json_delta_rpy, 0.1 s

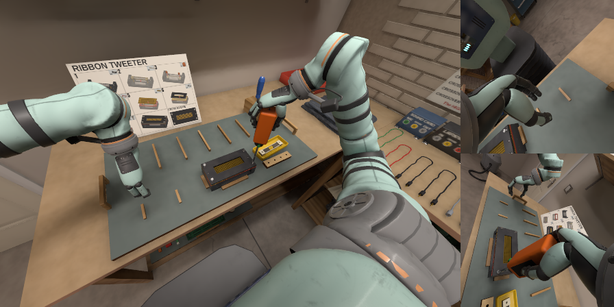R 361 -312 244, 3 0 -100, 67 74 2, 36, tips 14 13 104, 17 61 105, 2 61 105. L 412 36 138, 24 0 -97, 97 0 24, 37, tips 13 -15 104, 18 -64 105, 3 -65 106. Base. Camera 133 -45 516, 52 -37 -77, -51 -86 7

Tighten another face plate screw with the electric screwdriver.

{"right": {"position": {"x": 0.0, "y": -0.2, "z": -1.3}, "grip": 0.26}}
